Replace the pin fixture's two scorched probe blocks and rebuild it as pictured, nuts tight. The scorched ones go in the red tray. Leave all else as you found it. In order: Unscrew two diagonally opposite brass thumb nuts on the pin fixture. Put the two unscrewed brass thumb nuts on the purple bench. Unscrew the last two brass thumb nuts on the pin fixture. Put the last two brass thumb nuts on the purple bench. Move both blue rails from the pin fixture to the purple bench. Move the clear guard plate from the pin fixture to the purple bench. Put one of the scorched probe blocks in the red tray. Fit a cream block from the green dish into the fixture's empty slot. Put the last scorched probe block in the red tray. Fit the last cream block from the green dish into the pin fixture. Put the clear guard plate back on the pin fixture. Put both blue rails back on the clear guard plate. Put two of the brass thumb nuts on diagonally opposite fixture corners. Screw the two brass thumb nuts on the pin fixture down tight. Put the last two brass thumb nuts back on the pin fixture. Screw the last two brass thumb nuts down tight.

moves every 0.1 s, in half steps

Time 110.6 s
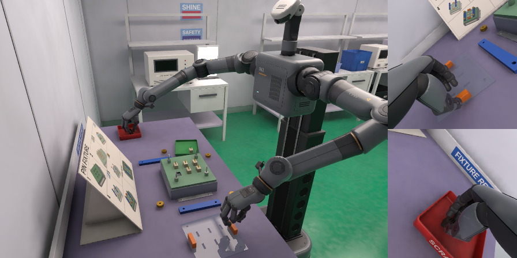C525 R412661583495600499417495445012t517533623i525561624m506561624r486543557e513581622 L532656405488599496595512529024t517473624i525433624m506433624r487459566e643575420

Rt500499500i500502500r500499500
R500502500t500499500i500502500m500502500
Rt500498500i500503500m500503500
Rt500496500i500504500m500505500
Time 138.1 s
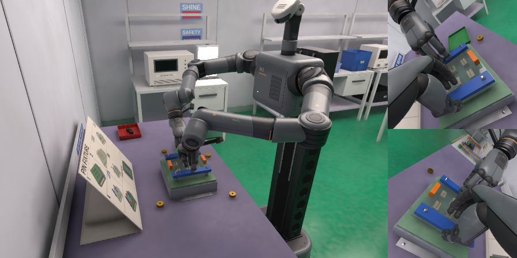C525 R490638493503600497528497404033t517522623i526572625m506572625r487540565e505577599 L497640458502600502536501407032t516477623i526429625m506429625r487458562e588584422

R539448538500486500500e501466539 L454462461500456502500
R553468553502482500500 L439474451498446502500r500501503
R563494564502482500500 L432488446498440502500e485486503
R565524566502480500500 L431510445500436502500r500500501
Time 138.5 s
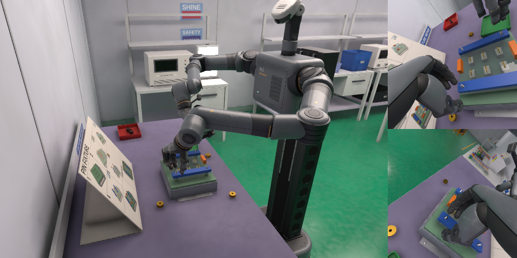C525 R502633505501600498540498408033t517522623i526571625m506572625r487540566e507572611 L483636446501600501571500429033t517478623i526429625m506429624r487460566e586581422

R560546561502480500500 L436530448500438502500
R555564554502480500500 L446552457498436502500
R548570548502482500500 L460564468497436503500
R544566543502484498500 L471570475497442503500
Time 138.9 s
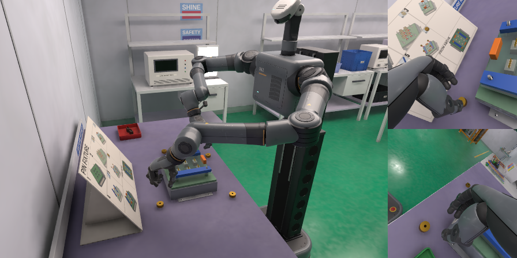C525 R513647516500600500553500415033t517522623i526571625m506572625r487540566e511576620 L473647438501600501595499470033t517478623i526429625m506429624r487460566e583584425

R539556536502486500500 L477566482497452503500
R528544529500488500500 L482554488497464503500
R516528520500492500500e505504507 L490538491498476502500
R510514510 L495520497
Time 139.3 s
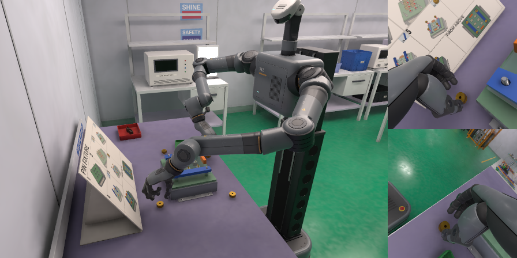C525 R519656522500600500559500419033t517522623i526571625m506572625r487540566e513579623 L469657435501600500600499494033t517478623i526429625m506429625r487460566e581591428

R504504501
hold
hold
R498514500 L502516500500498500500
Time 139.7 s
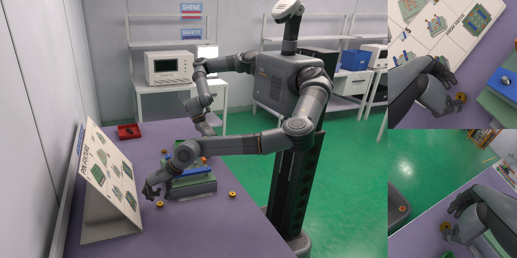C525 R519656522500600500559500419033t517522623i526571625m506572625r487540566e513579623 L469658435500600500600500494033t517478623i526429625m506429625r487460566e581591428

R495530497 L504532501
R495534497 L504536501
R498526500 L500528498
R500516502500498500500 L500516500
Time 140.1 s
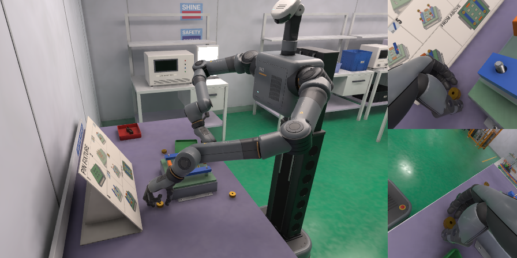C525 R518663521500600500559500419033t517522623i526571625m506572625r487540566e513583621 L470665435500600500600500495033t517478623i526429625m506429625r487460566e580594430

Rt500503500i500496500m500497500 L502506502500498500500t500498500i500503500m500503500
Rt500505500i499494500m500495500 L502500500t500496500i500505500m500505500
R500500500500502500500i499493499m500495500 L500500500500500500500i500505500m500505500
Rt500504500i499493499m500495500 Lt500496500i499505500m500505500
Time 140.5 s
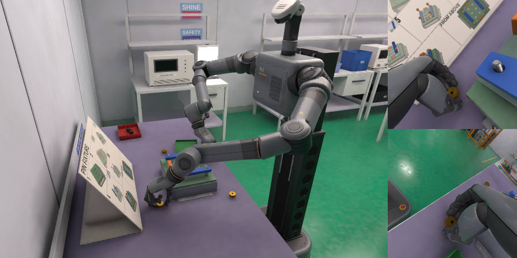C525 R518663521500600500559500419023t517526623i525565625m506567625r487540566e513583621 L470665435500600500600500496025t517475623i525433625m506433625r487460566e580595430

Rt500504500i499494500m500495500 Lt500497500i499505500m500505500
Rm500495500 Lt500497500i499505500m500505500
Rt500500499i500499500m500499500 Lt500502500i499506500m500499500
Rt501506499i500498499m500498499 Li499506499m500499499
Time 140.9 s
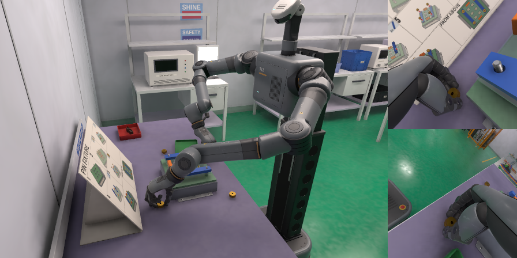C525 R518663521500600500559500419020t517526623i525562625m506564625r487540566e513583621 L470665435500600500600500495021t517475623i525439625m506436625r487460566e580595430

R500500500t501512497i500495498m500495498r500500497 Lt500496499i500502499m500503499
R500498500t501516496i499493497m500493497 Lt501488498i500502499m500506499r500500498
R500486498r500500497 Lm500506499r500500497
R499472496500498500500t501515496i499492498m500492497r500500497 L500496500t501492498
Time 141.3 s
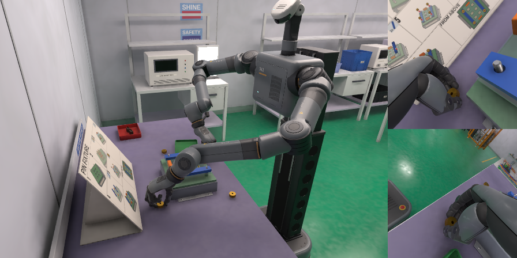C525 R518661521501600500559500419017t517529623i525561624m506564625r487540563e513583621 L470665435500600500600500495018t517472623i525439625m506437625r487459564e580595430

R491456486500490500500r500500497 L500488500t500492498i500503499r500500497
R483440474500482500500t502515496r500500497 L502478500500498502500t500490497i500504498m500507497r500500497e505482489
R479426465500476500500r500500497 L503462503500484502500t500490498e511484486
R475416455500472500500 L506446510500466500500t501489498i500505499m500508497r500500497
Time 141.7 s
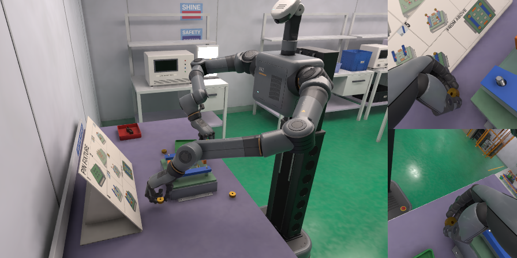C525 R514647515500600500570500429017t517529623i525561625m506564625r487540559e510579616 L470659435500600500600500504017t517472623i525440624m506437625r487459561e582592428

R470416450500470500500e474474433 L509432514500450500500t501488497
R465426445500470500500m500492497r500501498 L511420517500442500500t501486497i500506499m500509497r500499497
R461454438500474500500 L512422519500438500500t501485496m500509496
R461484436502478500500 L513434524500436500500r500499498
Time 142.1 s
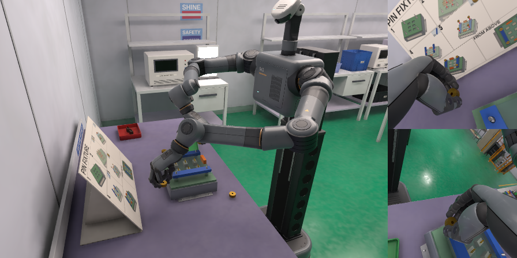C525 R506634502500600500584500445017t517529623i525561625m506564625r487541557e505575600 L473643439500600500589500547017t517472623i525440625m506437625r487459558e583591427

R471502448502482500500r500502499 L522446538500436500500r500499499
R481510465500488500500 L533460553500438500500r500499499e476504517
R491508486 L538480560500444500500
L536498558498452500500
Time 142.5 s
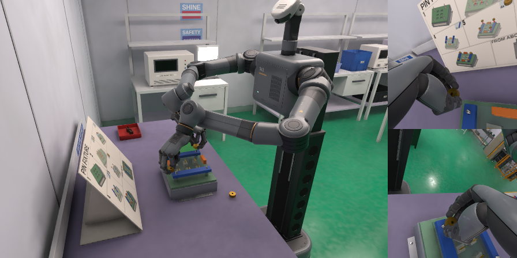C525 R503636496501600501588500452017t517529623i525561625m506564625r486543556e505577588 L480636450499600500560500580016t517472623i525440625m506437625r486458557e578593431

L529508546498464498500
L518510531500476498500
L509508514500488498500
R500500498
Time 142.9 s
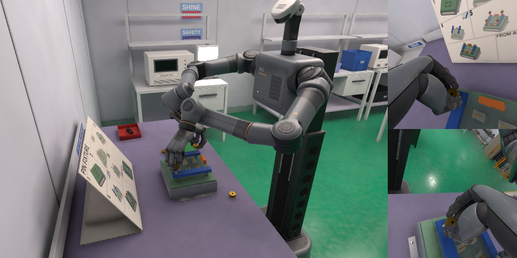C525 R503636496500600500588500452017t517529623i525561625m506564625r486543556e505577588 L483638455500600500546500589016t517472623i525440625m506437625r486458557e575596435

hold
hold
hold
hold
R502508502500500498500 L500508500498500498500
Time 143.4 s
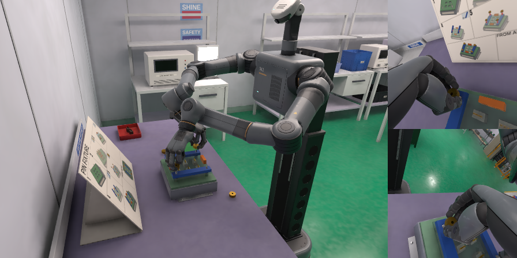C525 R503636496500600500588500452017t517529623i525561625m506564625r486543556e505577588 L483638455500600500547500588016t517472623i525440625m506437625r486458557e575596435

R501516504501500496500 L500516502497500497500
R501518504 L500518502498500498500
R500516502500506500500 L500516502500508498500
R502510500500540502500e499494539 L500510502500544500500e531488470
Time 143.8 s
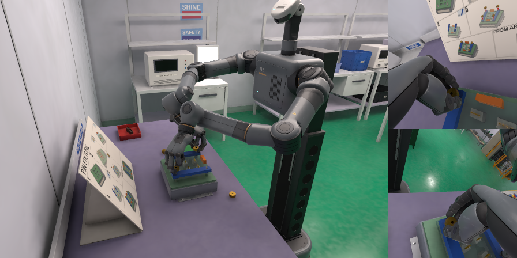C525 R503640497502600501585499447017t517529623i525561625m506564625r486543556e505579588 L482641456502600498553500585016t517472623i525441625m506438624r486458557e575597436

R502504500500576502500e500484572 L503510503500584498500e557474447
R500502500500592502500 L506510501500600498500e568472446
R500504502500592500500 L506510501500602498500e564468453
R500504502500588500500 L503510503500598498500e552464463
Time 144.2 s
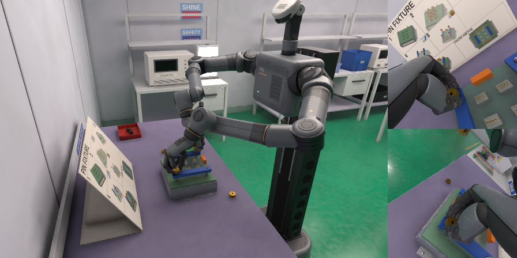C525 R503640496502600500533500406017t517529623i525561625m506564625r486543556e505574603 L483642456501600497596500528016t518471623i525440625m506437625r486458557e587591425

R502502502500582502500e514520546 L503502505502592498500t500486496m500511496e533460473
R502502502498578502500e522574538 L505500503502586498500
R502502502498576502500 L504502501500584500500e501448486
R502502500500576502500 L504502501500582500500
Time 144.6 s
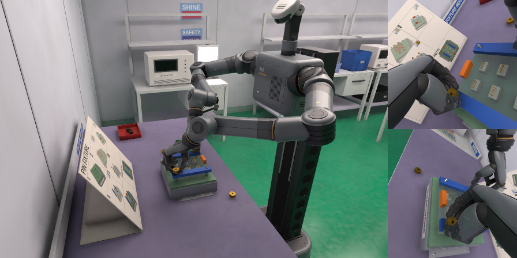C525 R504640496501600499476499403017t516530623i525561625m506565625r486543556e509583611 L484642456499600497593500463016t517471623i525441625m506437625r486458557e591581420

R502502500500574502500 L504500499500580498500
R502500500500574502500 L504500499500580498500
R502500500502578502500 L502500498500586498500
R502500500502586502500t503513497i499491497m500489496 L502498498500596498500
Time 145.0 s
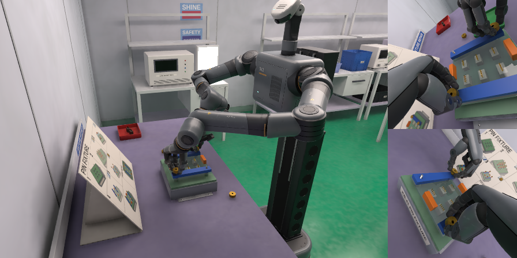C525 R503640496500600498426499433017t516530623i525562625m506565625r486543556e511594606 L484641456498600498553500415016t518471623i525441625m506437625r486458557e584579423

R502496500500578502500 L502496500500586498500
R503492503500544502500 L502492502500550498500
R503490503502514500500 L501488504
hold
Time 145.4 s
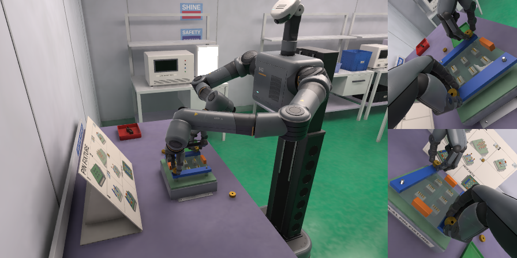C525 R503639496500600499410499456017t517530624i525562625m506565625r486543556e512599598 L484641456498600500524501403016t518472623i525441625m506438625r486458557e575581428

hold
R503496503502498500500t501511497i499492498m500491497 L500494502500498498500t499487497i500503499m500508497
R502500500t501505499i500497499m500496499 L498498500499498496500t499495499i500501500m500503499
R502500500502498500500t500499500i500501500m500501500 L498498500498498498500t500501500i500499500m500499500
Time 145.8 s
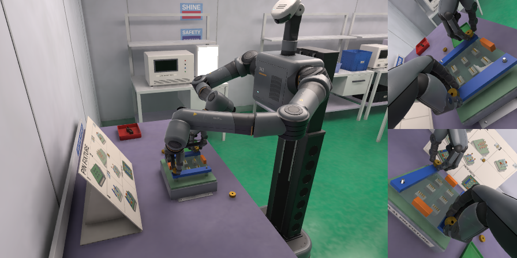C525 R503640496500600499411499455018t517530624i525562625m506565626r486543556e512599597 L484641456500600500525500403017t518473624i525440625m506437625r486458557e574581429

Rt500499500i500501500m500501500 Lt500501500i500499500
Rt500498500i500501500m500502500 Lt500501500i500498500m500498500
R500500502500498498500t500498500i500502500 L500498500498494500500t500502500i500498500m500498500
R502500502500482498500t500496500i500505500m500504500 L500500500500462500500t500504500i500495500m500495500
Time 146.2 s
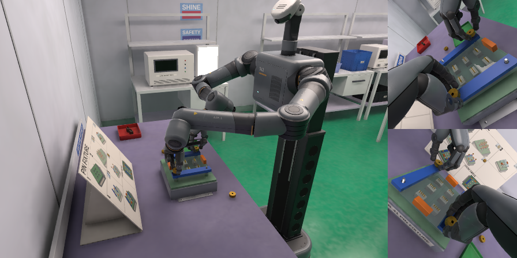C525 R503640496500600500412500453023t517527624i525565625m506568626r486543556e512599598 L484641456500600500531500405022t518475624i525438625m506435625r486458557e574581429

R500500502500468500500t500491500i501512499m500509499r500499505 L500502500500426500500t499510500i501487500m500490500r500501505
R495500503500476500500i501510499m500507499r500497506 L502500500500414500500i501487500m500491500e564478461
R490502506t500494500r500498507 L502500502500416502500t499504500i501491500r500501505
R490504506i500501500r500499505 L500502502500418502500t499499500r500501505e546496480
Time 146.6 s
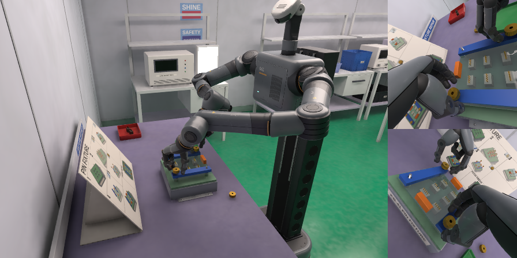C525 R502640497500600500419500441040t517519624i526576624m506575625r487540563e512597602 L484641455501600499581499441042t517483624i526425625m506426625r487459562e586577422

Rr500500504 L499502504502420502500r500501505e541536491
L499500504502418502500e532572505
L500500502500410502500
Rr500500501 L497498497499420504500
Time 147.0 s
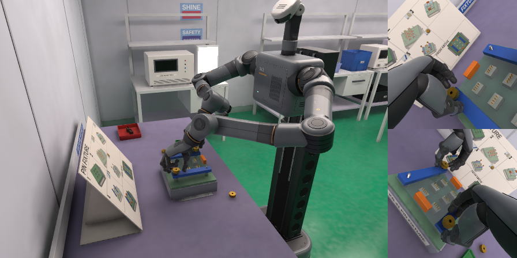C525 R502640497500600500419500441040t517518624i526575625m506575625r487540566e512597602 L484641456501600500600499500040t517481624i526425625m506425625r487460566e592588422

L494500492499456504500
L494504488
hold
L501500496
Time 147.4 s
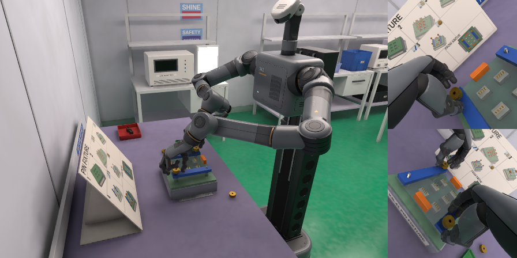C525 R502640497500600500419500441040t517518624i526575625m506575625r487540567e512597602 L483642454500600500599500512040t517481624i526425625m506425625r487460566e591590423

hold
hold
hold
R488500489 L485502501
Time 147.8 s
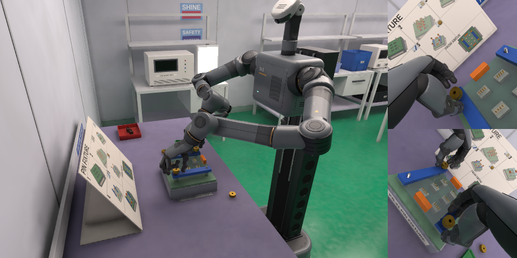C525 R501640496500600500419500441040t517518624i526575625m506575625r487540567e512597602 L483642454500600500599500512040t517481624i526425625m506425625r487460566e592590423

R481500477 L471502500
R489500469 L474502486
R497500467 L480500473
R489500467t502508500e495494470 L475500474t500492499
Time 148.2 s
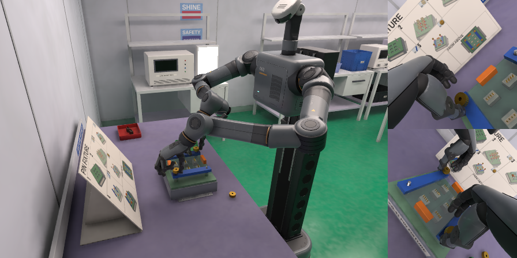C525 R500640490501600500419501441047t516511624i526575625m506575625r487540567e511597596 L478642451500600500599500512048t516489624i526425625m506425625r487460566e588591425

R473500473t502510499 L466502486t501489499
R464500494t501511499 L467502509t502488499
R463500516t499510499 L474500531t503489499
R474500535 L490498543t504492499
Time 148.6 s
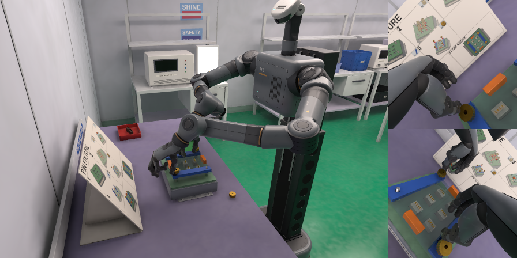C525 R493640489501600500419501441034t519524623i526575625m506575625r487540567e510595595 L472642452500600500599500512034t514476623i526425625m506425625r487460566e583591427

R488500542t497501500 L508500547t505497500
R508500535t497497500 L524500528t503502501
R524500520t498495500 L531500507t501505501
R531500499t499494500 L528500484t499506501
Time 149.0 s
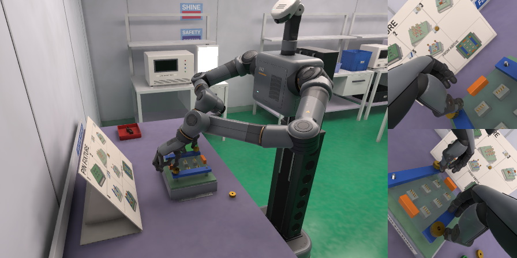C525 R495640496500600500419500441035t515524623i526575625m506575625r487540567e511596602 L477642458500600500599500512035t520476623i526425625m506425625r487460566e585592427

R533500483t501493501 L522502468
R528500467t503494501 L510502457t495507501
R520498457t507496501e495498460 L499502451t491507500
R502498455t509502501 L486502452498498500500t490507500
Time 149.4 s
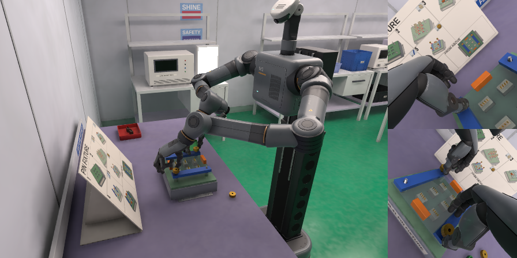C525 R499640492500600500419500441050t513509623i526575625m506575625r487540567e511596597 L477641455500600501599500512043t529484624i526425625m506425625r487460566e587592425

R482500461t509508501 L477504458t487504500
R468500480t506512500 L473504475t484496500
R460502503t502514499 L471502502t485484500
R465504527t500510499 L478500534t491480499
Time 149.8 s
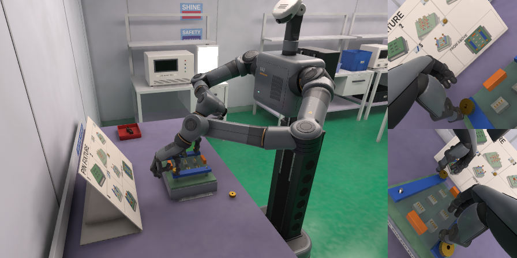C525 R494640488500600501420501440038t521520623i526575625m506575625r487540567e510595594 L474642450500600500599500514049t509491623i526425625m506425625r487460566e585592427

R481502545t498505499 L492498552500504500500t497483498
R504498546t496500500 L512496548t504485499
R521500534500502500500t495495501 L526496531t508492500
R535500510t496491502 L529496509t512501502
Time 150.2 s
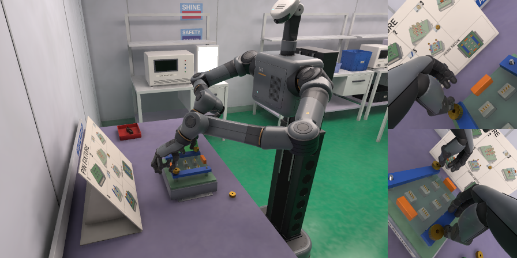C525 R494640496500600500419501442030t517529622i526575625m506575625r487540567e511595602 L476642457500600500599500511023t508465619i526425625m506425625r487460566e585593427

R542500489t498488502 L528498486t509510503
R536498469500498500500t500488501 L518500467t506516504e520488486
R523498454t503491501 L508500457500498500500t506522505
R507498452500498502500t507498500e494496462 L497500460t503526505
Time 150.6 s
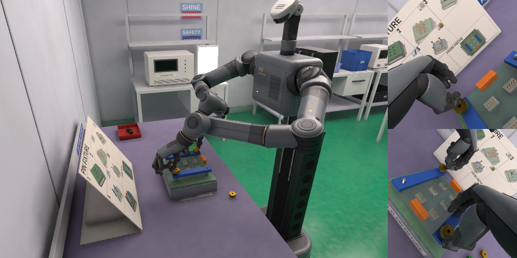C525 R499641492501600501419501441053t511505623i526575625m506575625r487540567e512597597 L476641452499600500599501511022t522464620i526425625m506425625r487460566e587591425

R488496462500498502500t509507501 L487502476500498498500t500529504
R473496485t507514500 L482504498500498498500t496531503
R465498508t503517500 L482506525t495529502
R470498532t499515499 L494504544t496524500
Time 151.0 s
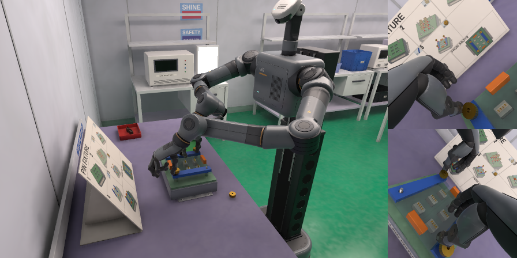C525 R495640488500600501420501440042t524516624i526575625m506575625r487540567e510595594 L473641450500600500599500514041t514483623i526425625m506425625r487460566e584591427

R481500547500502500500t496512499 L506504555500502500500
R500500545 L519504550t506518500
R523498536t493498500 L532504540t511518501
R535498516t494494501 L538504523502500498500t514519502
